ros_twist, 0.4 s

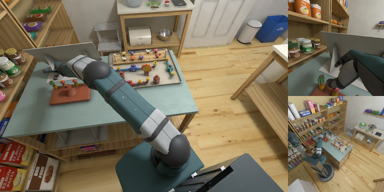R 807 346 152, 26 58 -77, 96 -24 14, 29, tips 15 16 124, 16 77 125, 6 43 74. Base. Head -29 54. Camera 4 138 768, 51 -28 -81, -48 -88 0

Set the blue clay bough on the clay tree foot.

twist: {linear: {x: -0.080, y: -0.218, z: -0.004}, angular: {x: -0.27, y: 0.05, z: -0.07}}
gripper: {position: 0.029}
thumb: {thumb_x: 0.000, thumb_y: 0.000, thumb_z: 0.000}
index: {index_x: 0.000, index_y: 0.000, index_z: 0.000}
middle: {middle_x: 0.000, middle_y: 0.000, middle_z: 0.000}
cmd_vel: {linear: {x: 0.000, y: 0.000}, angular: {z: 0.000}}
head: {pan: 0.00, tilt: 0.00}
